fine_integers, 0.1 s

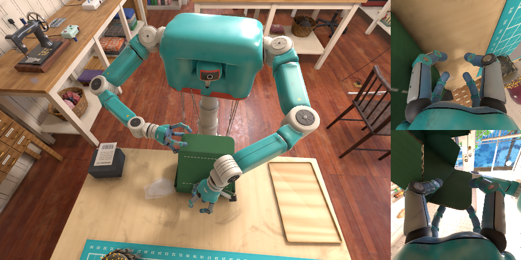R 423 -11 1093, 7 100 -2, -64 6 77, 66, tips 0 -40 123, 39 0 123, 0 39 123, -40 0 124. L 609 75 972, 35 -37 -86, 74 67 2, 44, tips 0 30 123, 30 0 123, 0 -28 123, -30 0 123. Base. Camera 775 121 1683, -56 -16 -81, -24 97 -2
42333,-1124,109313,-5934,18360,17592,6647,0,-4038,12307,3937,0,12333,0,3949,12261,-4006,0,12354,60884,7501,97161,10771,24037,-2718,4380,0,2958,12307,2974,0,12314,0,-2762,12262,-2964,0,12291,0,0,0

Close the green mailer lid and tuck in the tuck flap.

42766,-2762,109187,-5934,18329,17627,7301,0,-4614,12325,3973,0,12337,0,3968,12258,-3989,0,12362,60832,7404,97081,10817,24018,-2723,5019,0,2957,12311,3008,0,12269,0,-3471,12364,-3028,0,12362,-4,0,1
